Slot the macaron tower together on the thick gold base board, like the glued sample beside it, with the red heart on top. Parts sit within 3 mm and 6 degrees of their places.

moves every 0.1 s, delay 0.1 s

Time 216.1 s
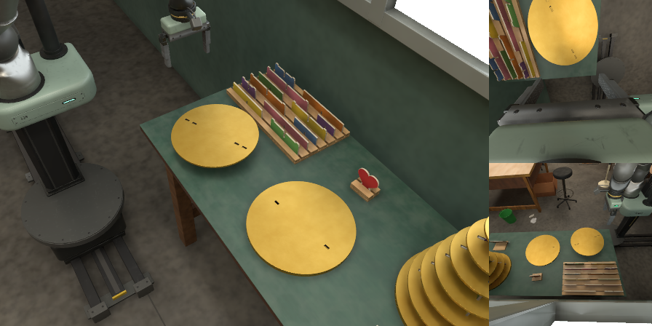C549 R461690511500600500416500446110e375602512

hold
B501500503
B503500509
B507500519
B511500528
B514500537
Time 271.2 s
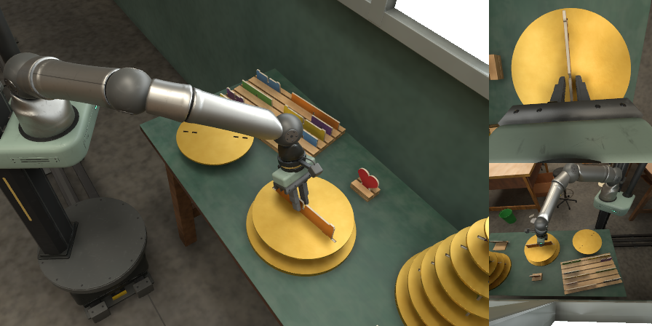C549 R537742421522594473424499435020e439656435

hold
R500498500
R500494500
R500487500
R500477500
R501474506
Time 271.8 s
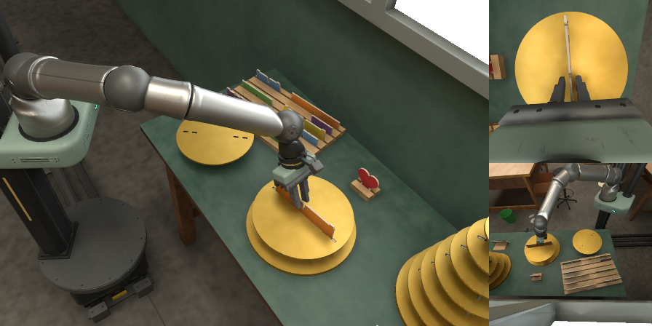C549 R537738421522594473424499435020e439654435

R502481521499500498500
R504492536498500497500
R505498546498500497500
R507501551498499496500
R506503553497499496500
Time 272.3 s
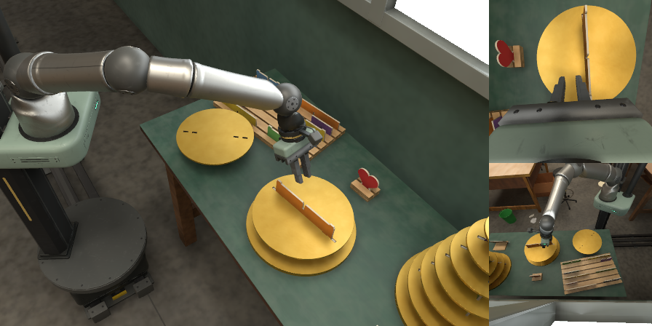C549 R539731438526592471424501435020e439647442

R506504553497500496500
R507505553498500496500
R506505552498500496500
R506506552497499496500
R506506552497499496500
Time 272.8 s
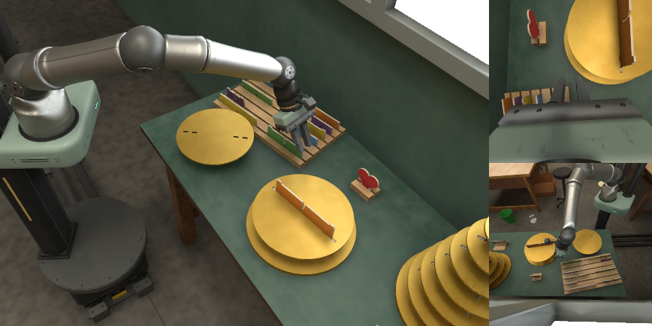C549 R543733468533588466425503434020e445645457

R506506552497500496500
R506506552497500496500
R506507552498499496500
R506507552498499496500
R507506552497500496500
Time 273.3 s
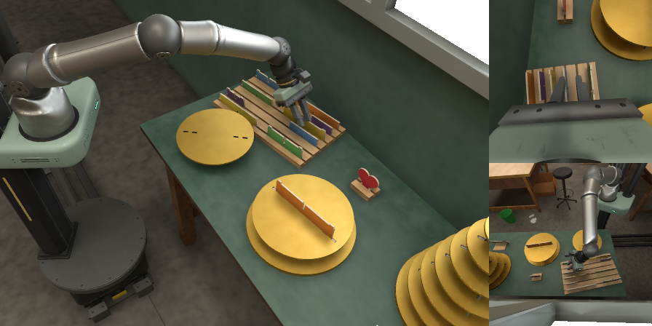C549 R547737497540583462426505433020e451650477

R506507552497500496500
R506507551497499496500
R506507550498499496500
R506509547498500496500
R504509538498500496500
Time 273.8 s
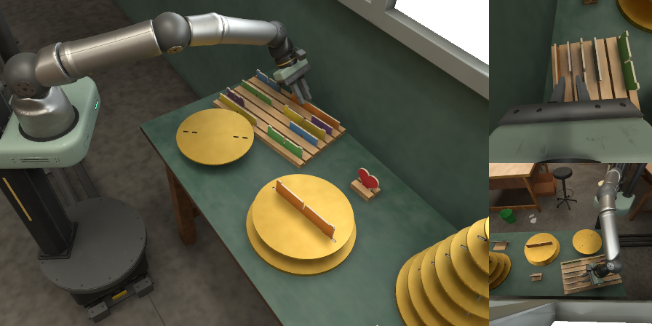C549 R551741527546578458426507433020e453666504

R502508525
R502506512499499499500
hold
hold
hold
